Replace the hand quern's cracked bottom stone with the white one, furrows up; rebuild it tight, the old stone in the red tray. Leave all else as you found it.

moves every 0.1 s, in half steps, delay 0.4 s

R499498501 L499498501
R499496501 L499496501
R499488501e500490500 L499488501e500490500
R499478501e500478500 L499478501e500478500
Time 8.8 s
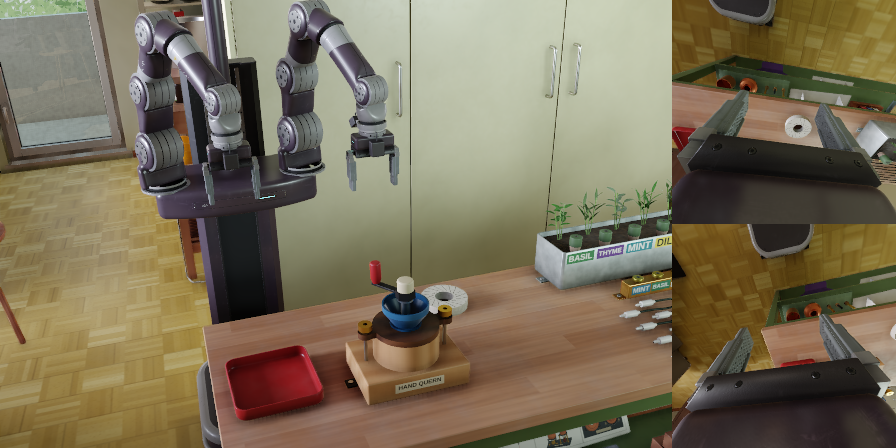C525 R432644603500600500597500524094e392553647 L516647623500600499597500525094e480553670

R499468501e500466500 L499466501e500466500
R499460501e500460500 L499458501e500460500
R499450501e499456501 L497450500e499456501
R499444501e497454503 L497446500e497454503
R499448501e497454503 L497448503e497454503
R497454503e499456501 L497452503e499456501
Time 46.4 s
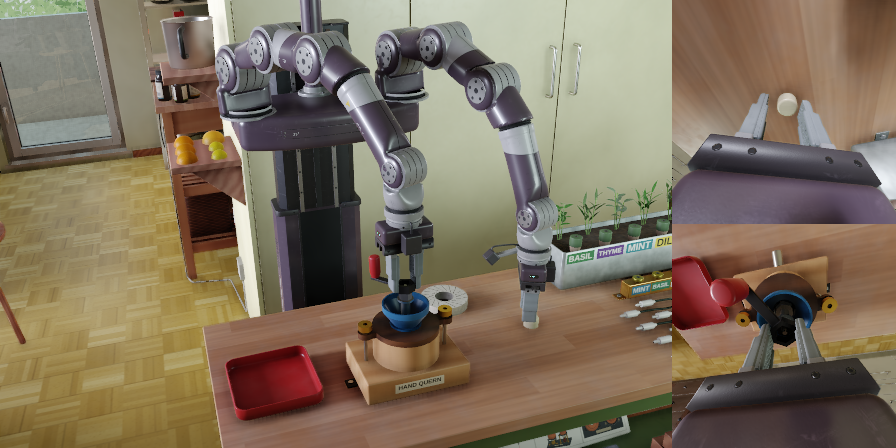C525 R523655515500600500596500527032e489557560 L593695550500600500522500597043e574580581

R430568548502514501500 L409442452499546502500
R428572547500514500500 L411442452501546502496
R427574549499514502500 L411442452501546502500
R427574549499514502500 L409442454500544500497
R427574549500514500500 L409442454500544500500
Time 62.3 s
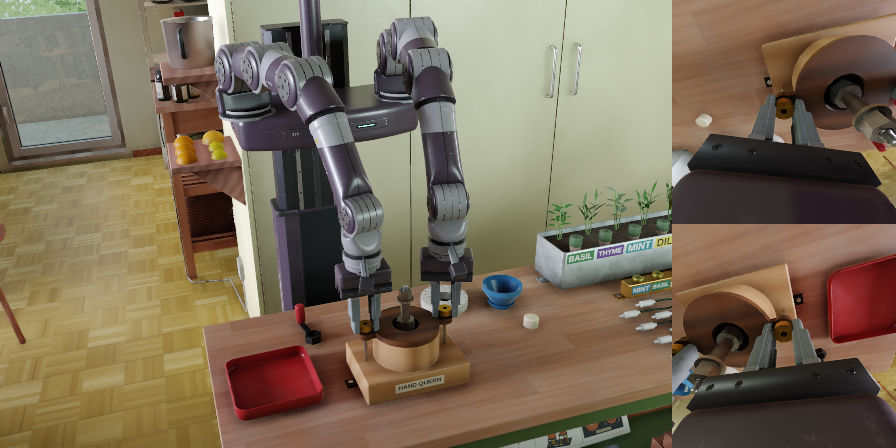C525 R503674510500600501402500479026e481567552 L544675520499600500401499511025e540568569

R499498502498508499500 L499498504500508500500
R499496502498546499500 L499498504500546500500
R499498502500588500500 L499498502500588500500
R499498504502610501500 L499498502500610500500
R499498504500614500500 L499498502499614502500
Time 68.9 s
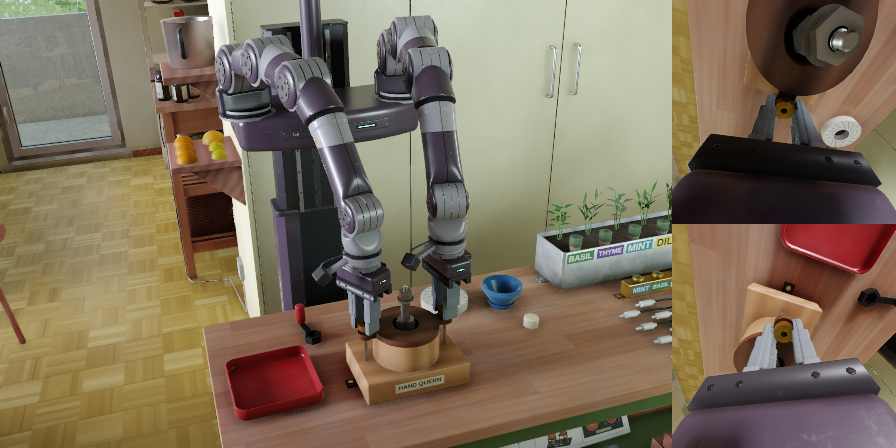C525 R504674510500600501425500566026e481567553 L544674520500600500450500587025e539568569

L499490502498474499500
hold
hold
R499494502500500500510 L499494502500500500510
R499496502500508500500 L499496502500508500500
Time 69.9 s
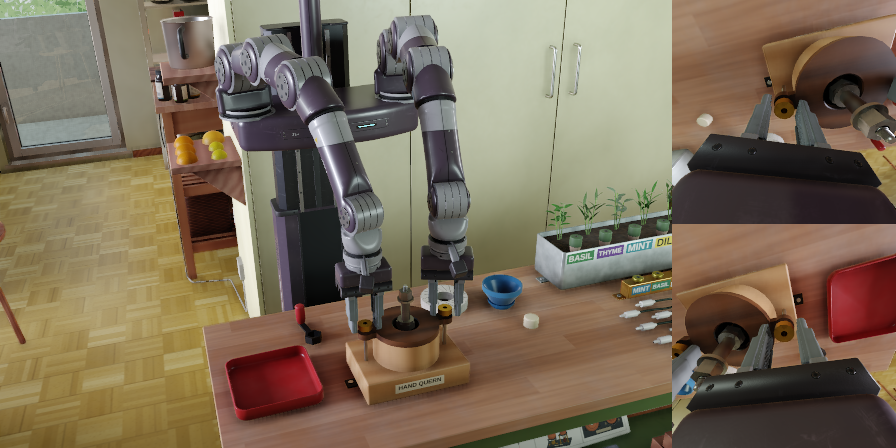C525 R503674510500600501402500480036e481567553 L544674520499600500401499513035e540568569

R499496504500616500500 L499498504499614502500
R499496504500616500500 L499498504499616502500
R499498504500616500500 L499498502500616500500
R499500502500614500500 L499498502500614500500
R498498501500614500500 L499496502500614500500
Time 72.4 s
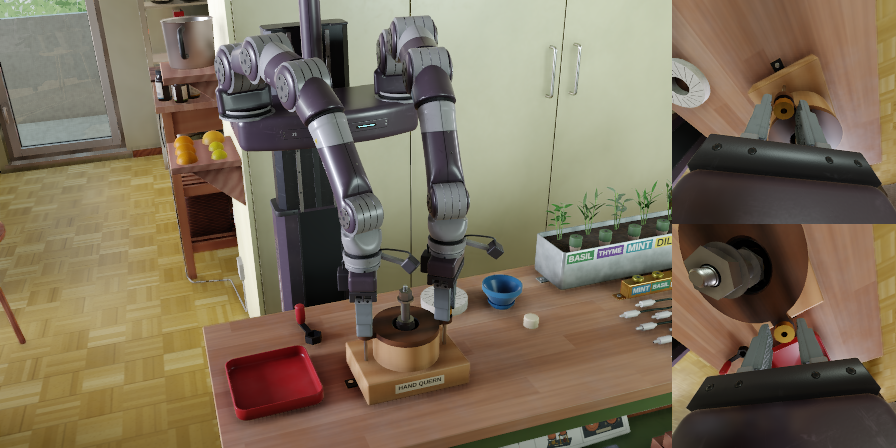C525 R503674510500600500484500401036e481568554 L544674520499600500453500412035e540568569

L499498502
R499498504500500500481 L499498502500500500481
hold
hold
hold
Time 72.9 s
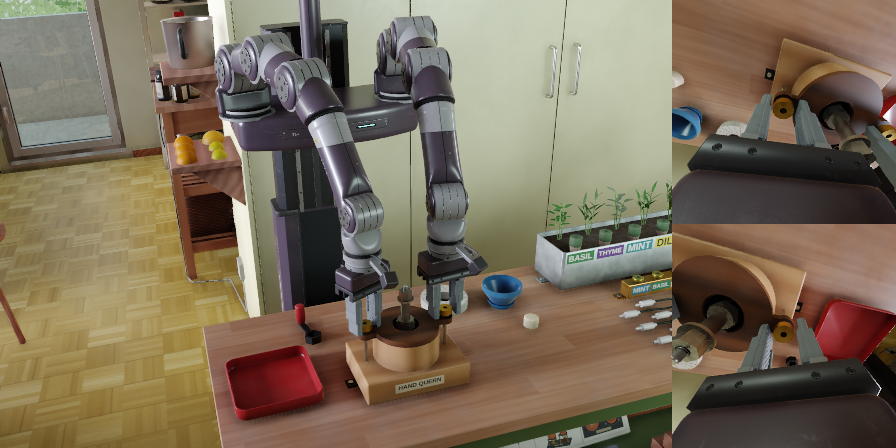C525 R503674510500600500422500437036e481568554 L544674520500600500406500465035e539568569

R499498502500492500500 L499498502498492499500
R499498502500452500500 L499498502498454499500
R499498502500410500500 L499496502500412500500
R499498502500390500500 L499496502501390498500
R499498502500386500500 L499496502501386498500
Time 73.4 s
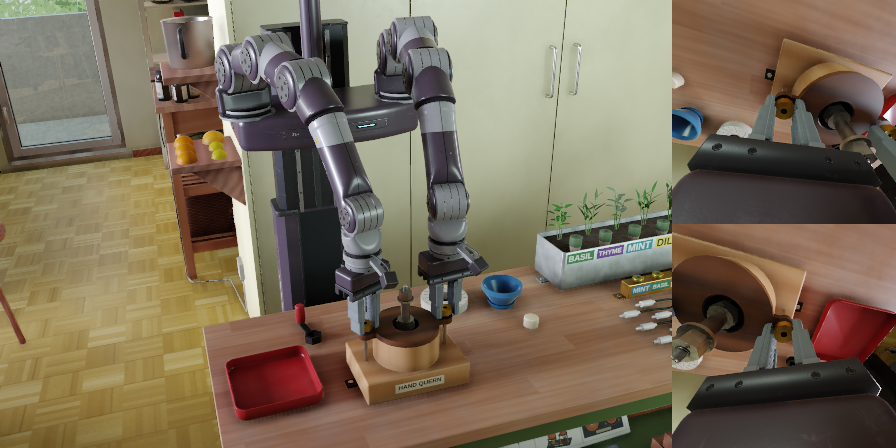C525 R503674510500600500422500437025e481568554 L544674520500600501406500465025e540568569

R499498502500386500500 L499496502501384498500
R499498502500386500500 L499496502501384498500
R499498502500386500500 L499496502501386498500
R499498504499384502500 L499496502501386498500
R499498504499384502500 L499496502501384498500
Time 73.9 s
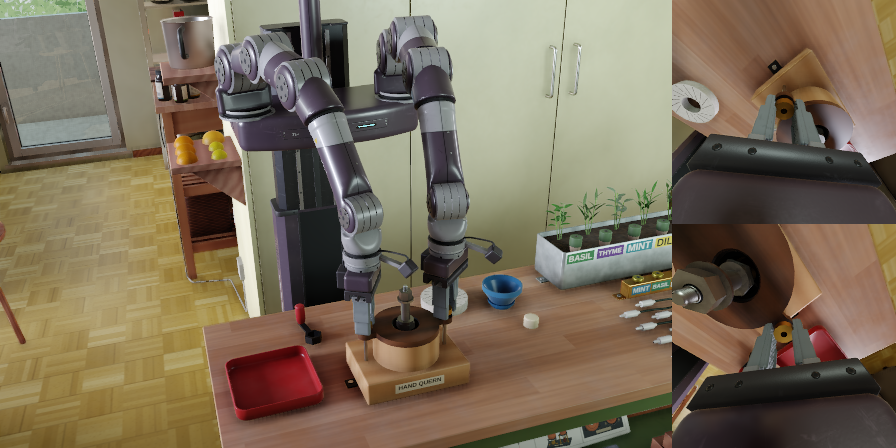C525 R503674510500600500475500403025e480568554 L544674520500600500445500417025e540568569

R499498504500386500500 L499496502500384500500
R499498504502384501500 L499496502500384500500
R499498504499384502500 L499496502501386498500
R499498504500386500500 L499496502501386498500
R499498504500386500500 L499496502498386499500
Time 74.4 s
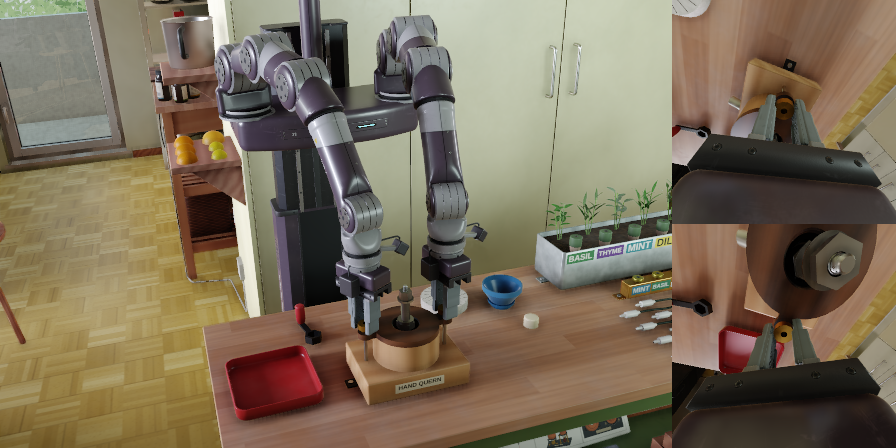C525 R503674509500600499577500436025e480568554 L544674520500600500553500415025e539568569

R499498504499386502500 L499496502499386498500
R499498504499384502500 L499498502499384498500
R499498504499384502500 L499498502499384498500
R499498504499384502500 L499496502499384498500
R499496504499386502500 L499496502501386498500
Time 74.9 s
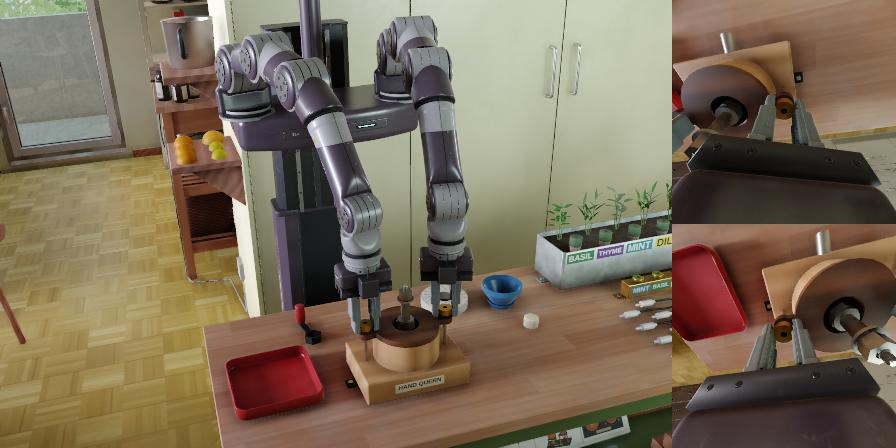C525 R504674509501600500594499534025e480568554 L544674520500600500600500502025e539568569

R499496504500386500500 L499496502501386498500
R499496504500384500500 L499494502501386498500
R499494504500384500500 L499494502501384498500
R499494504500386500500 L499492502501384498500
R499492502500386500500 L499492502501384498500
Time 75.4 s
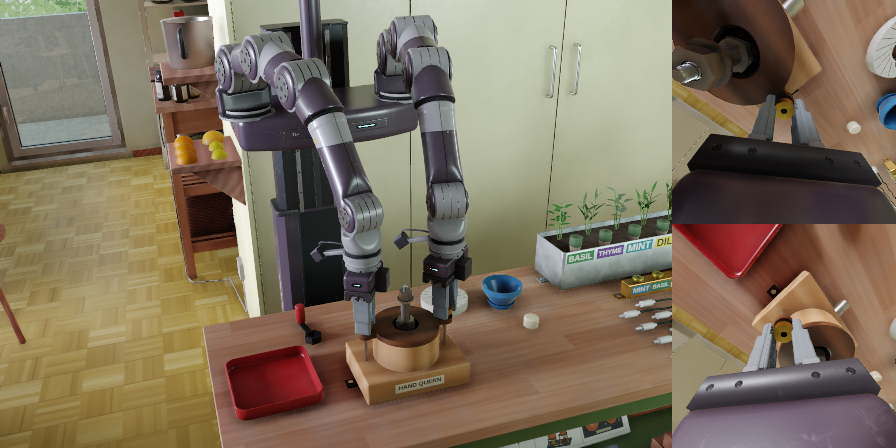C525 R504674510500600500518500598025e480568554 L544674520500600500549500587025e539568569

R499492502500384500500 L499492502501386498500
R499492502498384499500 L499490502501386498500
R499490502498384499500 L499490502501384498500
R499490502500392500500 L499490502501392498500
R499492504500432500500 L499490502499432498500
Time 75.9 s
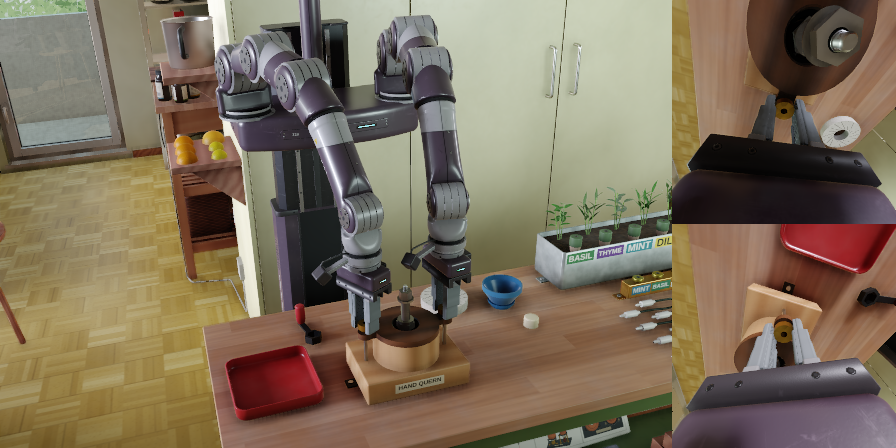C525 R504674510500600501425500566025e480568554 L544674520500600500450500586025e540568569

R499496504500474500500 L499490504500474500500
L499498504500496500500
R499500502500500500500
L499500504500500500500
R498496501 L499496504
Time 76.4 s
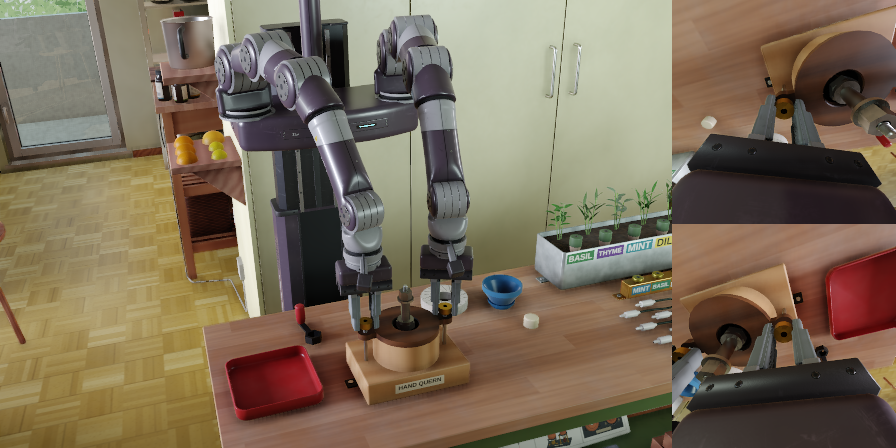C525 R504673510500600500402500480025e480567554 L544673520500600500401500513025e539567569

R498488501500504500500 L499488504500504500500
R497480503500510500500 L498482506500512500500
R489472510500522500500 L497482520500528500500
R478474519500536500500 L494486540500546500500
R460496533500554500500 L493490558500564500500
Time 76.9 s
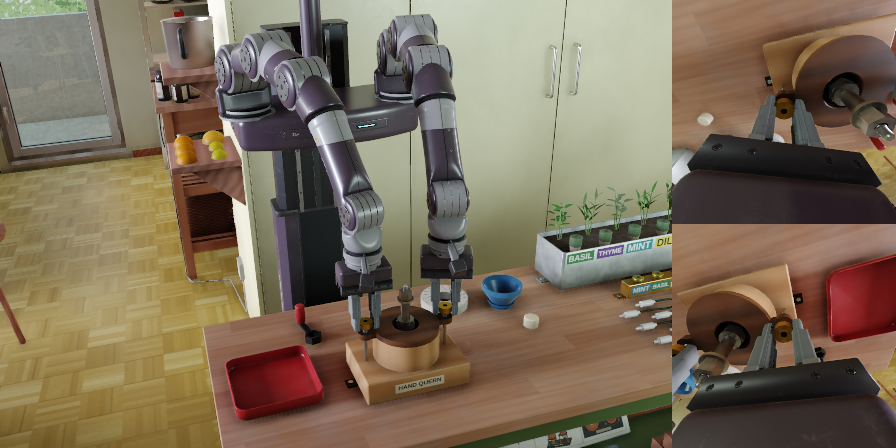C525 R504673510500600500402500479025e480567554 L544673520500600500401500511025e540567569

R447524544500568500500 L493496568502576501500
R442548547500578500500 L492506572502580501500
R448564542500582500500 L492514570502580501500
R456578534500584500500 L494528564501582502500
R466582526500584500500e494560484 L496540557501582502500
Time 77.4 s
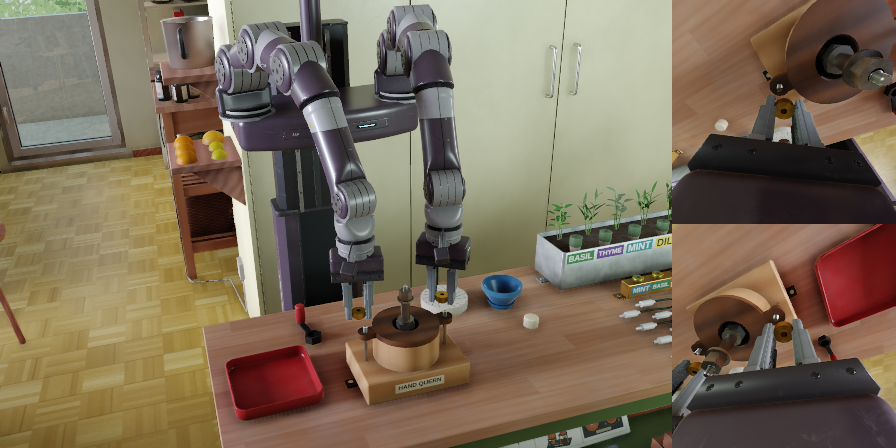C525 R499669513500600500400500505025e478560555 L543670527500600500409500542025e539559571

R476586521500582500500e498570485 L496552547500582500500e502516499
R484584514500578500500 L497560534500582500500
R491568510498562499500 L496566524500582500500
R497548505498544499500 L498566514499582502500
R499528504500522500500 L499566510499580502500
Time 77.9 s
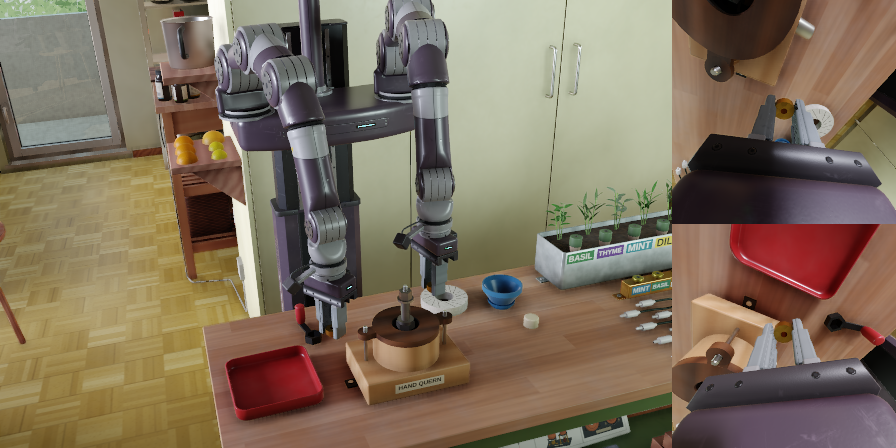C525 R487686522500600501429500571025e474568552 L542676544500600501461499592025e539556574

R499516502500508500500 L501564504499576502500
R499506502 L499554502500566500500
L499538502498548499500
L499524502498526499500
L499516502
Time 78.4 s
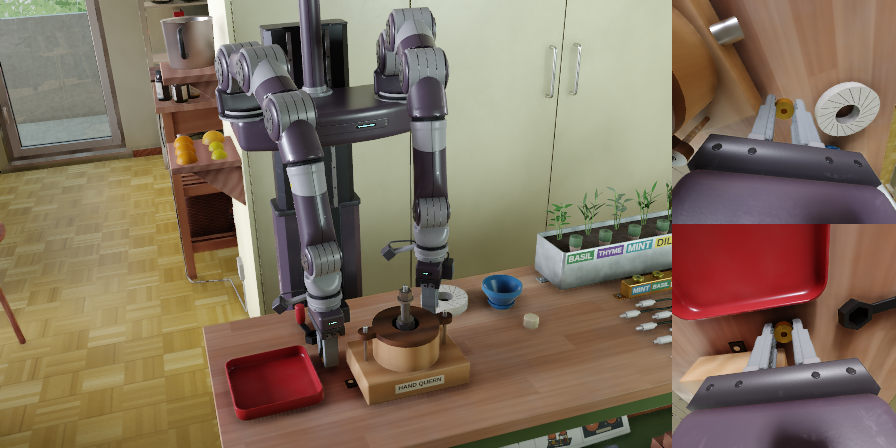C525 R485702524500600501470500595025e473583552 L541691549500600501526499596025e538571572

L499506502500502500500
L499500502
hold
hold
hold
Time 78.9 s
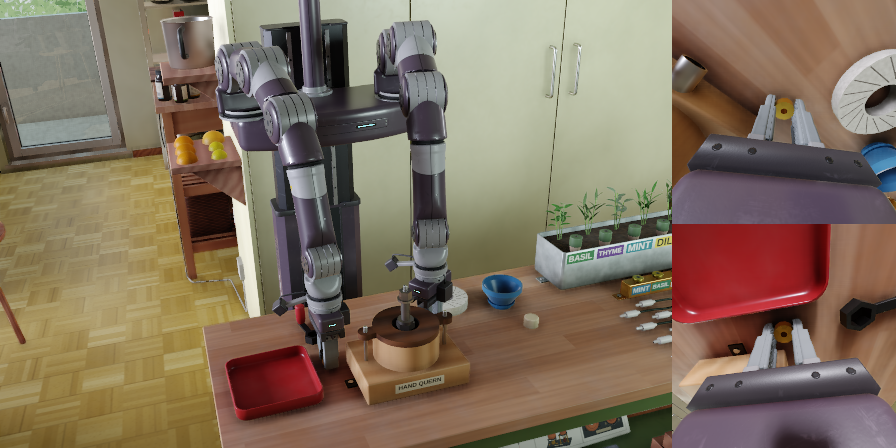C525 R485704524500600500472500596025e473584552 L541704549501600500565499576025e538581572

R499500502500500500512 L499496502500500500512
R499498502
L499496502
R499492502 L499494502
R501484502 L499488502500508500500
R501470502 L499480502500520500500
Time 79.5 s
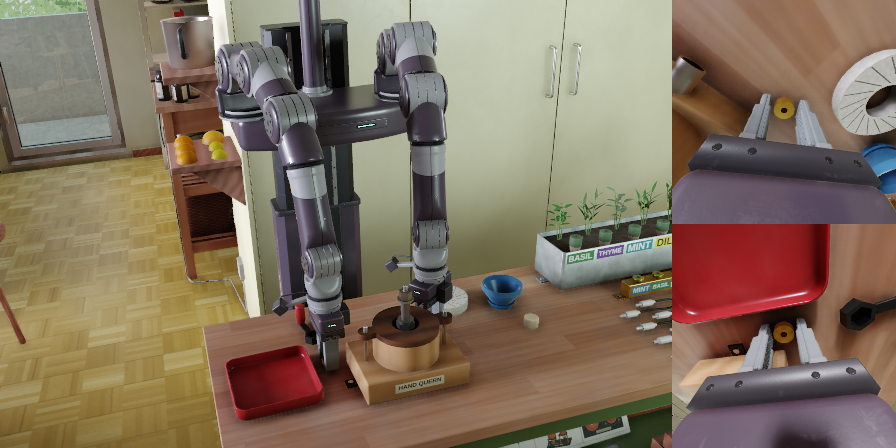C525 R485704524500600501472499596037e473584552 L541704549501600500565499576037e538581572

R499446502 L500466500499540502500
R500422500500500500503 L499452496499558502500
R505406497500502500500 L500442492500570500500
R513398491 L501438488500576500503
R531404477 L503438482500580500500
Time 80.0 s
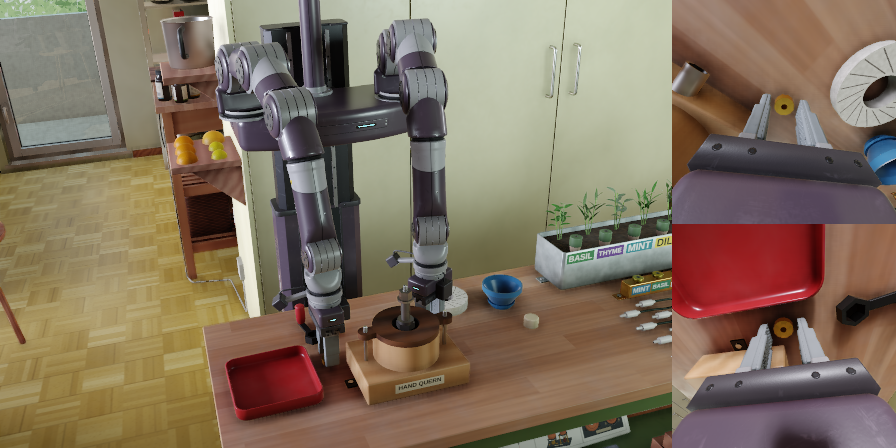C525 R485700524500600500472500596037e474581552 L541701549501600500572499569037e538579572

R549420463501502502500 L503442474500580500500
R563450450 L505446466502580501500
R567480447500502500500 L504450460502580501500
R556502459 L506456454500580500500
R539508471 L504462452500580500500
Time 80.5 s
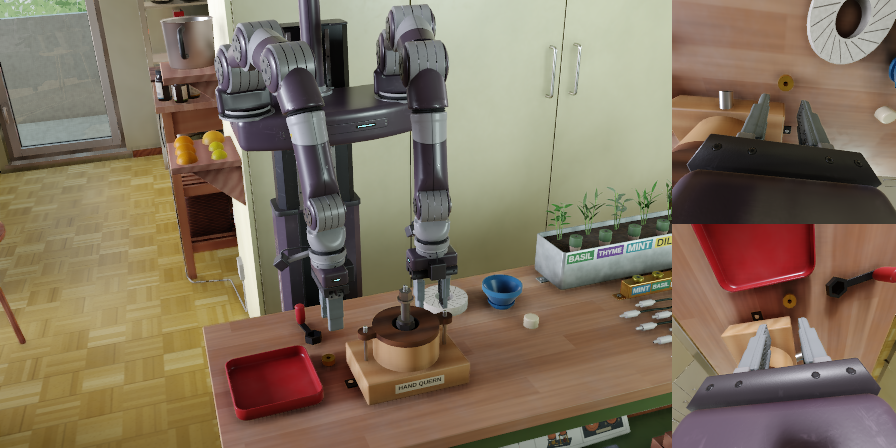C525 R489676521501600500473500596040e474560553 L541686545501600499599500510040e538565572

R518508486 L506466446499580502500
L504472443499580502500
L504480443500576500500
L503490447500570500500
L503502464500558500500
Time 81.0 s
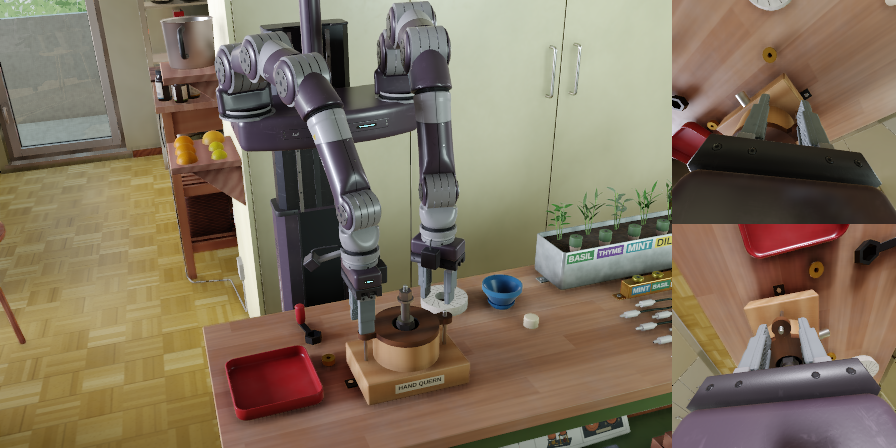C525 R503673510500600500474500597040e480565553 L543674533500600500581500442040e539558572

L503514480498542499500
L500512492498524499500
L498504499
L499500504
hold
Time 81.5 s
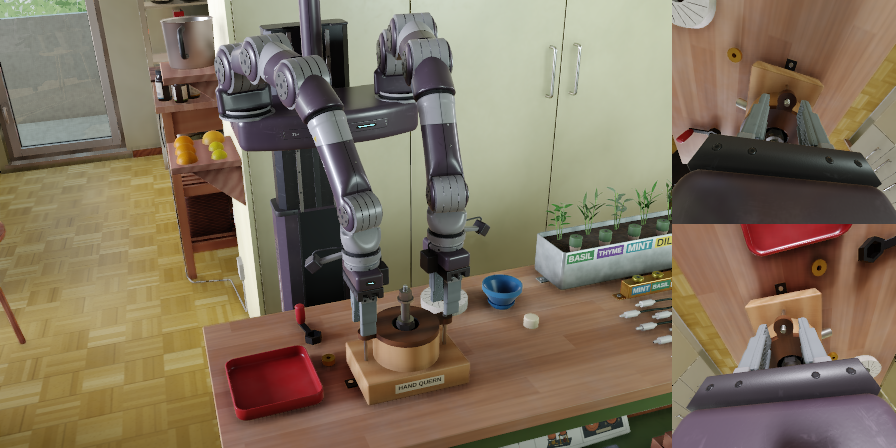C525 R503673510500600500474500597040e480567553 L544672521500600500533500406040e540564569

L499498502500500500500
hold
hold
hold
R499506502 L499506502
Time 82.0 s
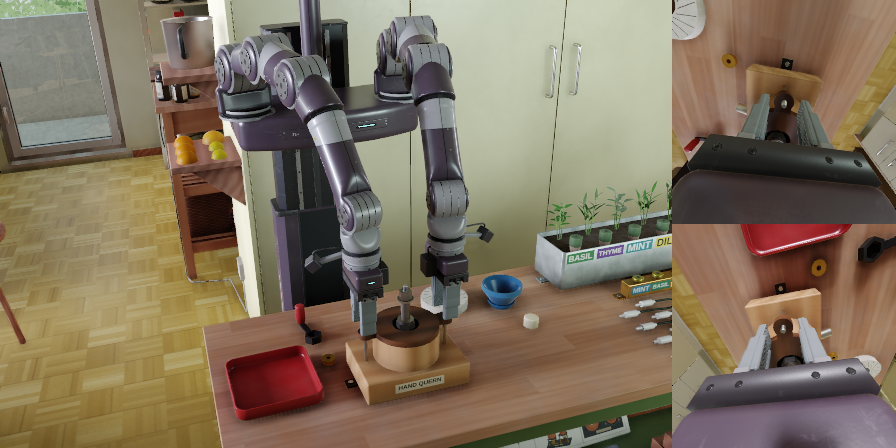C525 R503673510500600500474500597040e480567553 L544673520500600500526500404040e539566569

R499516502 L499516502
R499522502 L501520502
R499518502 L501518502
R499510502 L499510502
hold
R499498502
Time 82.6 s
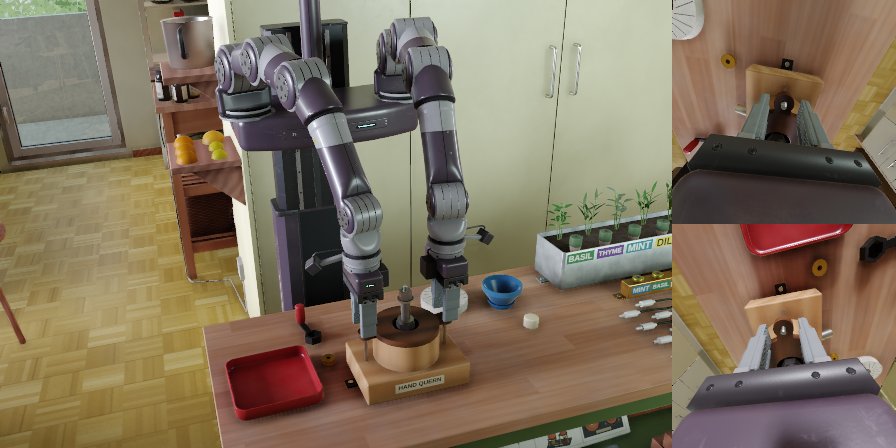C525 R503675510500600500474500597040e480568553 L544675520500600500526500403040e539568569

R499498502500502500460 L499498504500500500460
hold
R499498502500500500500 L499498502
hold
hold
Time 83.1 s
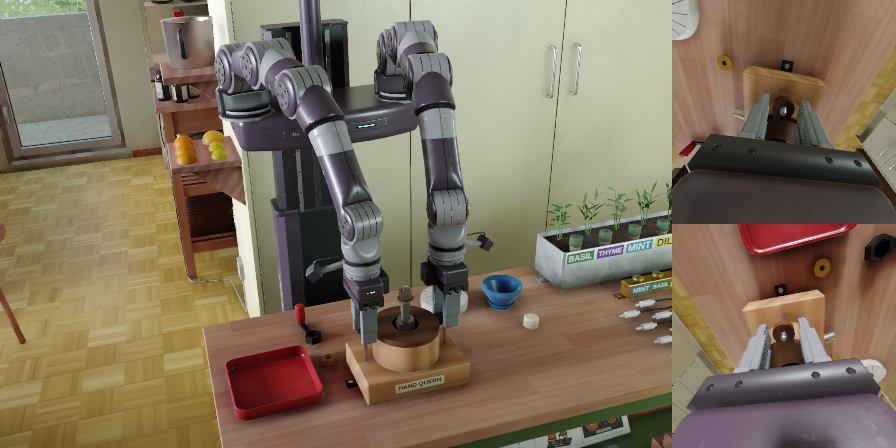C525 R503678510500600500474500597040e481571553 L544678520500600500526500404040e540571569

hold
R499490502 L499490502
R499480502 L499480502
R499460502 L499462502
R499444504 L499444502
R499424504 L499424504
R499410504 L499410504500500500500
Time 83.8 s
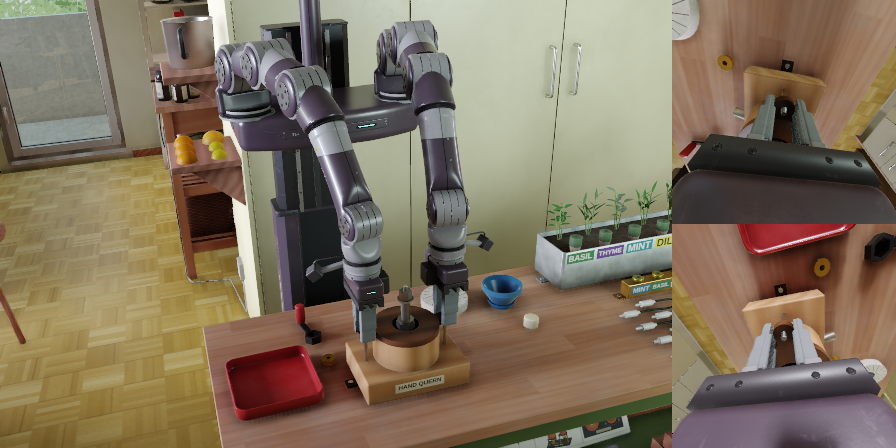C525 R503678509500600500474500597027e481571553 L544677520500600500526500404027e540570569

R496402509 L496402509
R493406521 L493406521
R484428545 L484428545
R476458570 L477458571
R471496588 L473496588
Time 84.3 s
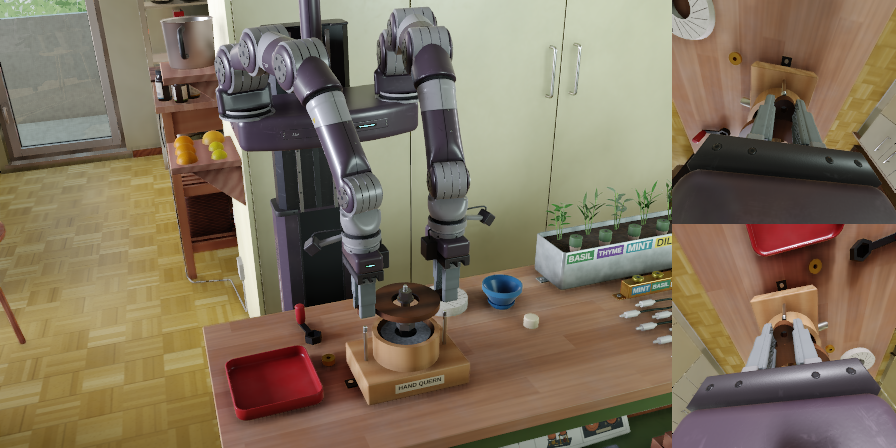C525 R503662510500600500474500597027e480557554 L545662520500600499526499404027e539556570

R467526595 L469528597
R467548597 L469548597
R468556593 L471554594
R469566587 L473564588
R469574579 L474572582
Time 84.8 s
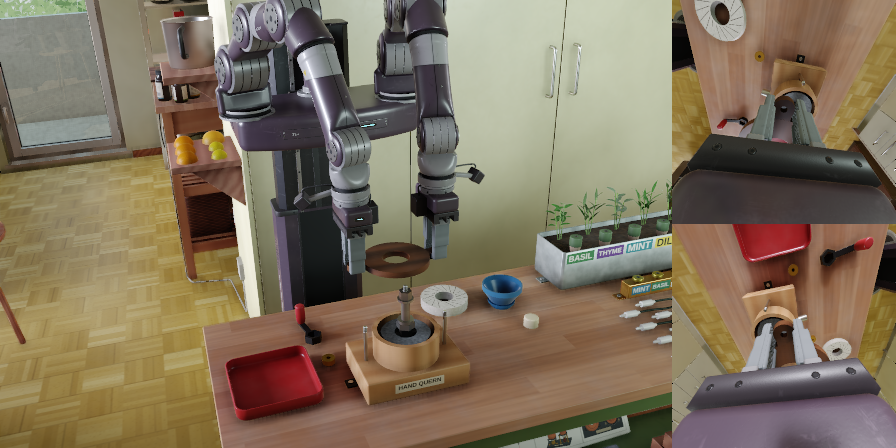C525 R499648523501600500474501597027e477537562 L540648533500600499526499404027e537537578

R474584570 L479582571
R477592558 L484592562
R482602545e526592478 L488600546
R486606531 L493606533
R491606520 L498606522
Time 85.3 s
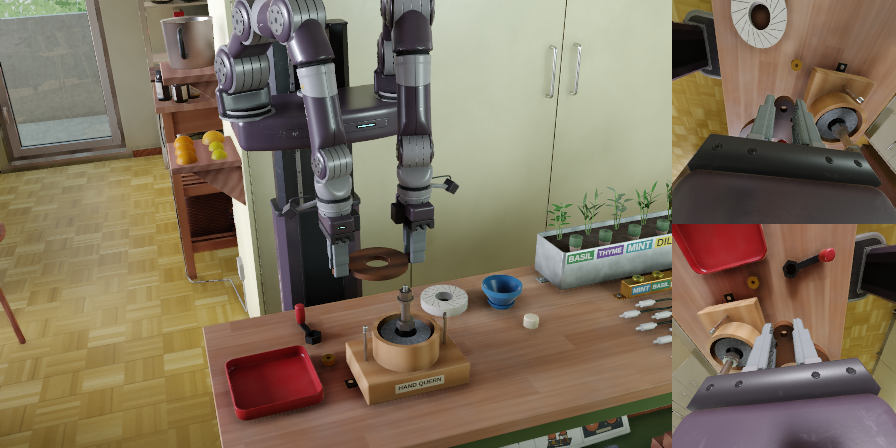C525 R491664545501600500474500597027e480541564 L532664555499600499526499404027e532541580

R493602513 L500600515
R494580507 L502578509
R495556505 L502556507
R495534503 L503534505e504538509
R495520503 L503520505
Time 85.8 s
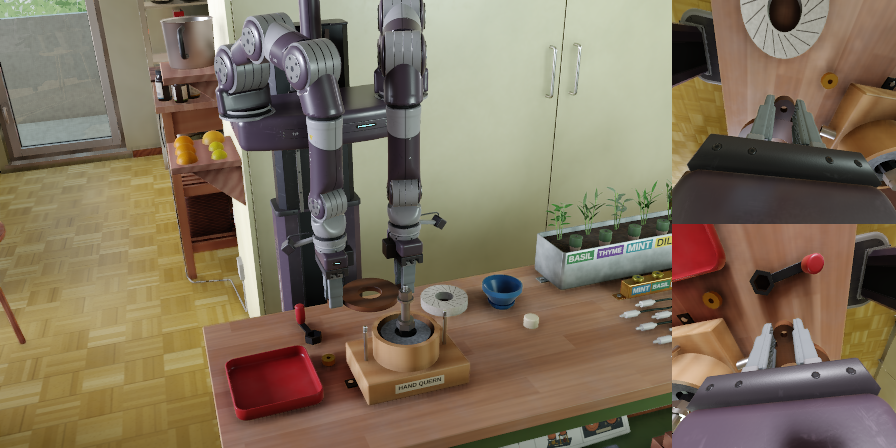C525 R488690555500600500475500597027e485563561 L529690565500600500526500404027e529564576

hold
hold
R494502500
hold
R495502503500500500515 L503500505
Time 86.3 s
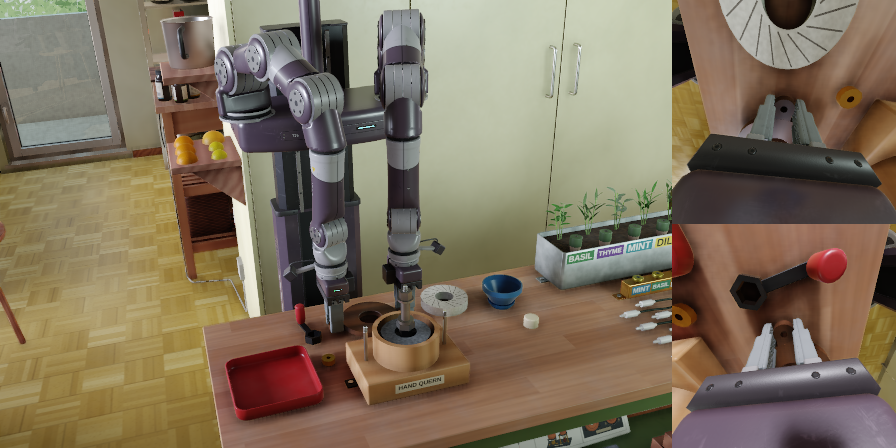C525 R488703556500600500474500597027e486577561 L529703566500600499526499404027e528577576

R495500503 L503502505
L502502501500500500515
R500498500
R500496500 L499498502
L499496502
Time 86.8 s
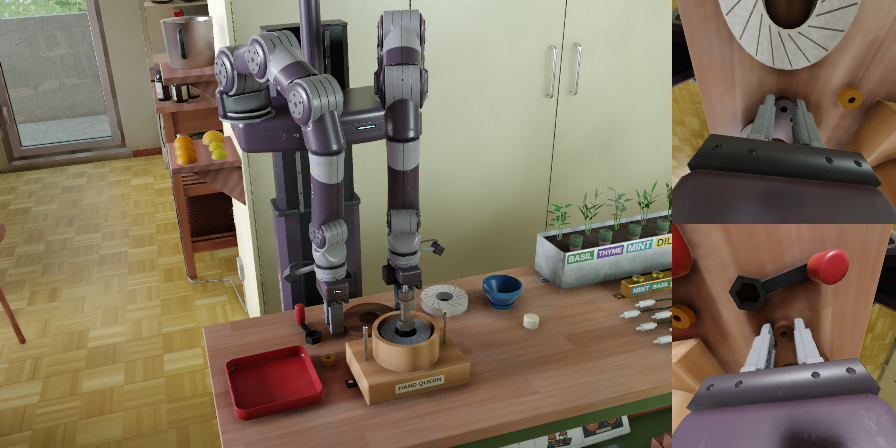C525 R488704556501600500474500597042e485577560 L529704566500600500526500404027e528578576

R499498502 L499494502
L498484499500494500500
L498472493500484500500
L496454474500470500500
L495440455500456500500e500450500
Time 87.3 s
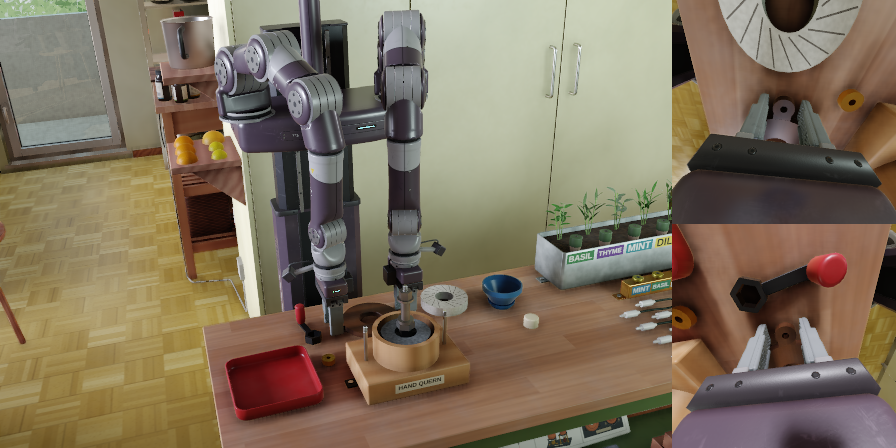C525 R488703556501600500474500597042e485577560 L529704566500600500526500404042e529578576

L496428437500446500500
L493424430501442498497
L494422428501440498500
L492422426500438500500
L492422426500438500500
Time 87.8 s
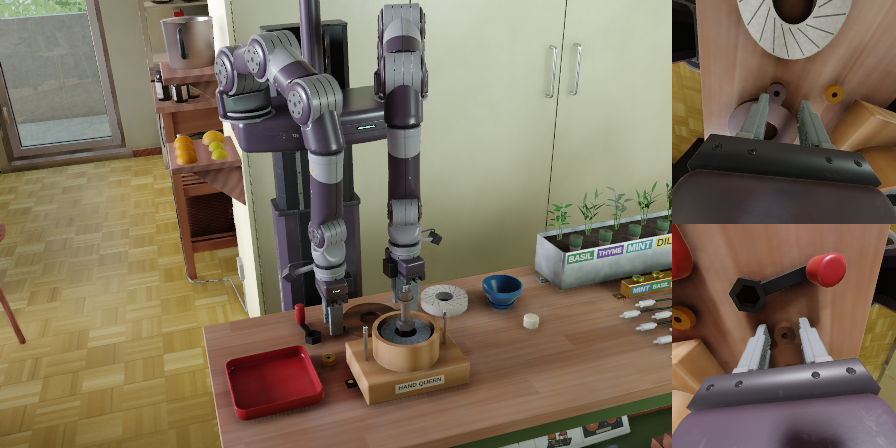C525 R488704556500600500474500597042e485577560 L528695561500600500545500411042e529570576

L492422426500438500500
L494422426501438498500
L494422428501440498500
L492422428500440500500
L493426430498442499500
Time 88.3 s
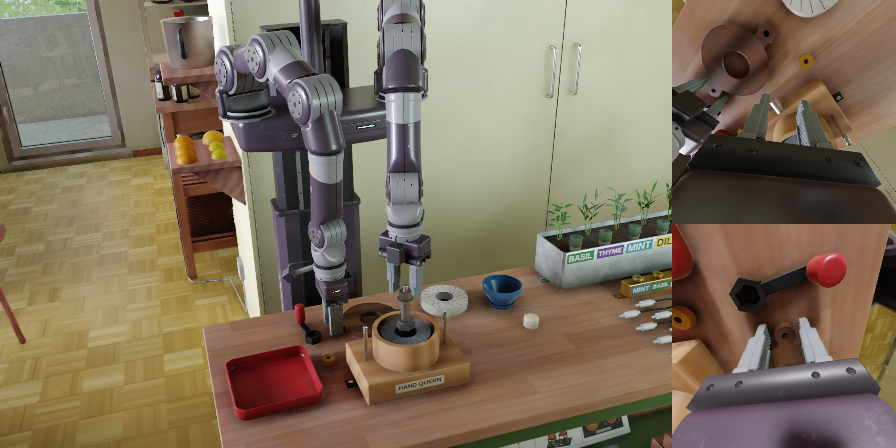C525 R487704556500600500474500597042e485577560 L527675542500600500585500447039e528556575

L495446439500450500500
L495470449500458500500
L496506468500468500500
L498526485498476499500
L499524498498486499500
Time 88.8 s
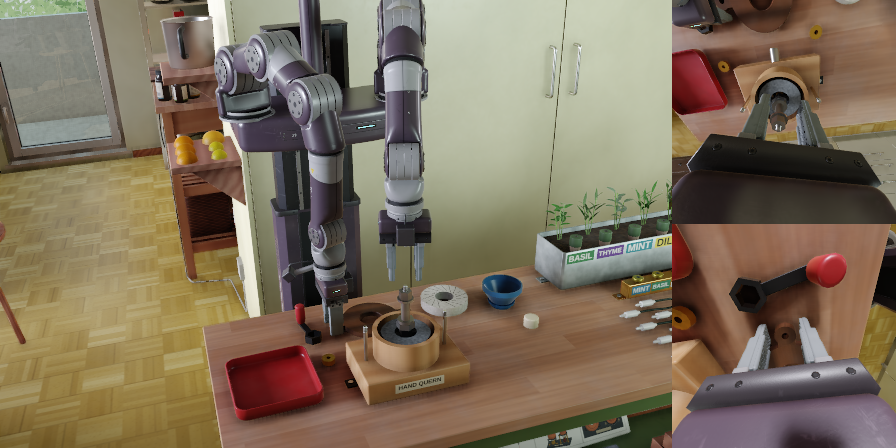C525 R487704556500600500474500597042e485577560 L526655523500600500600500499039e528550574

L500508500
hold
L501498502500500500500
hold
L499500502
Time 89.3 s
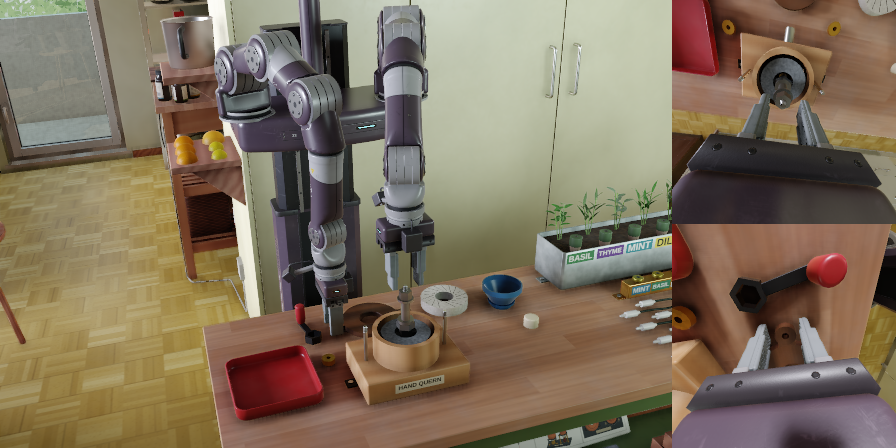C525 R488704556500600500474500597042e485577560 L525655515500600500596500527039e528557571

hold
hold
hold
hold
hold
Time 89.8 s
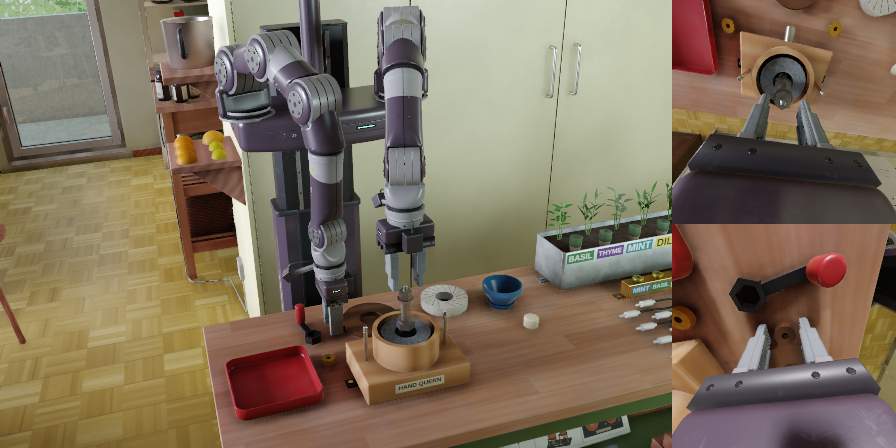C525 R487704556500600500474500597042e485577560 L525655515500600500596500527039e528557571

R501498502
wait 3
L499506504
L497514503500498500500
L497520503
L499518502
L499510502
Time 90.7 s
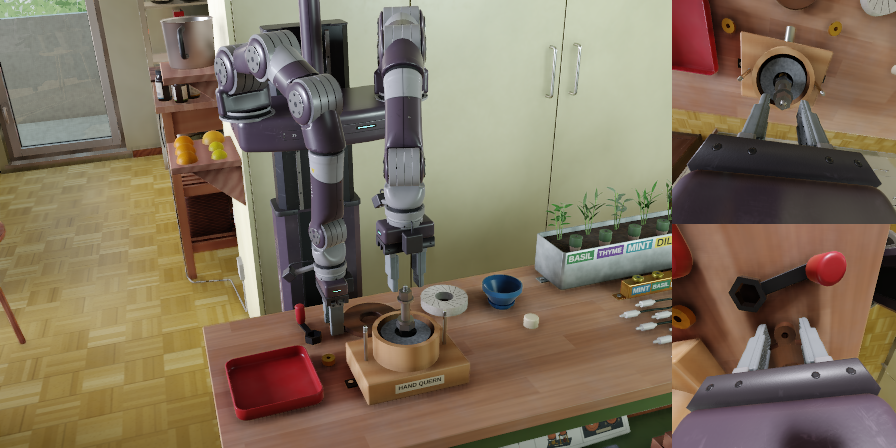C525 R488704556500600500474500597042e485577560 L525655515500600500596500527039e528557571

hold
hold
L499498504500500500461
hold
hold
